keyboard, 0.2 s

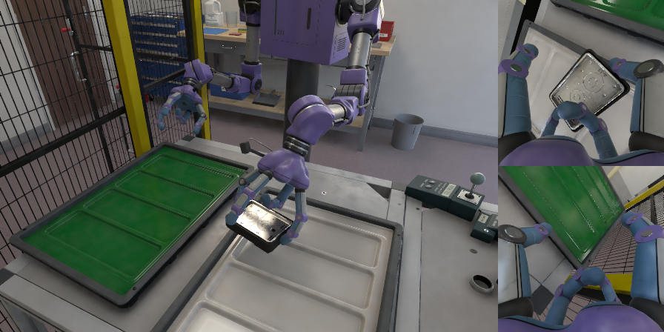R -276 526 1105, -21 55 -81, -97 0 25, 117, tips 0 -82 179, 105 0 179, 0 54 179, 26 0 113. L 27 523 584, -42 81 -41, -70 -1 71, 136, tips 0 80 180, 110 0 179, -1 -75 180, 26 0 113. Camera 1464, 0 53 85, 100 0 0

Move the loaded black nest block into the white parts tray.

L> d30 f6 s22 q5 x15
